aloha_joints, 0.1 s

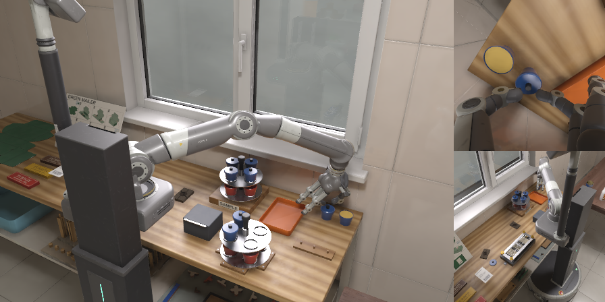R joints 38 74 -27 44 16 82 142, 601 -525 73, 13 12 -98, -67 74 0, 23, tips 0 -24 157, 30 115 165, 0 22 160, -30 118 163. Torso joints 785. Base. Camera -849 -875 1098, 76 44 -48, 49 -87 0
[0.662, 1.285, -0.476, 0.768, 0.279, 1.428, 2.484, 0.15, 0.000, -0.024, 0.157, 0.030, 0.115, 0.165, 0.000, 0.022, 0.160, -0.030, 0.118, 0.163, 0.785, 0.000, 0.000, 0.000]

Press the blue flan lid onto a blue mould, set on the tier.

[0.641, 1.295, -0.500, 0.751, 0.266, 1.432, 2.531, 0.15, 0.000, -0.025, 0.158, 0.030, 0.124, 0.158, 0.000, 0.022, 0.160, -0.030, 0.124, 0.157, 0.785, 0.000, 0.000, 0.000]
